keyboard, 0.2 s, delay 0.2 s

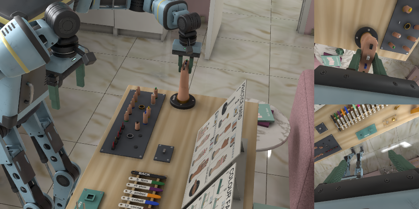R -212 671 1036, 0 100 0, -40 0 -92, 110. L 146 944 1657, -1 100 0, -98 -1 21, 29. Base. Camera 1100, 2 56 83, 100 -3 0

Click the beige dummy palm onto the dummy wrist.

L> z17
